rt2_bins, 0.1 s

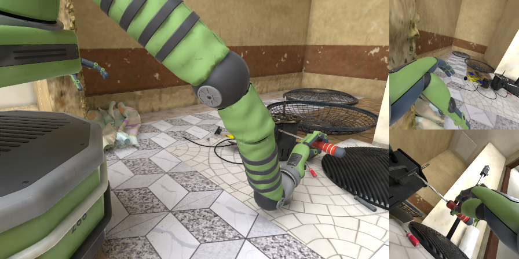R 456 -819 98, 63 -72 -30, 32 -11 94, 19, tips 21 68 140, 23 103 143, 6 100 145. L 569 -5 306, -1 -77 -64, -95 22 -24, 118, tips 15 27 141, 23 -110 144, 6 -110 144. Camera -341 -573 452, 93 17 -33, 18 -98 0

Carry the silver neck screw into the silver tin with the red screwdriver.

0 128 128 128 128 128 128 246 128 128 128 128 128 128 128 128 128 128 128 128 128 128 128 0 128 128 128 128 128 128 128 128 128
